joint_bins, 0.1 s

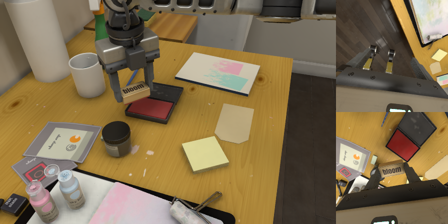R joints 59 64 -42 58 -112 99 -107, 453 -570 107, 0 0 -100, -100 -7 0, 61. L joints 108 2 -91 83 -72 92 -99, 398 -69 237, 0 0 -100, 0 -100 0, 110. Torso joints 334. Camera 587 -96 473, -30 -68 -66, -90 43 -3

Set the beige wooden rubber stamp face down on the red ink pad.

124 132 130 129 131 126 141 118 128 128 128 128 128 128 128 255 128
